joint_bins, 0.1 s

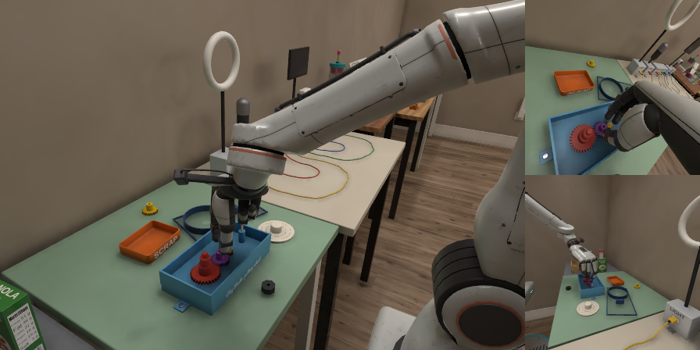R joints -8 -10 134 -59 47 79, 513 -30 80, 6 6 -100, 64 -77 -1, 21, tips 22 45 176, 34 88 178, 9 88 178, -14 57 94, -30 55 84. Torso joints 394. Camera 167 475 527, 41 -80 -43, -88 -47 4

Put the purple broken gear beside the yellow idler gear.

127 131 128 126 126 132 40 128 128 128 128 128 128 128 128 128 128 128 128 128 128 128 128
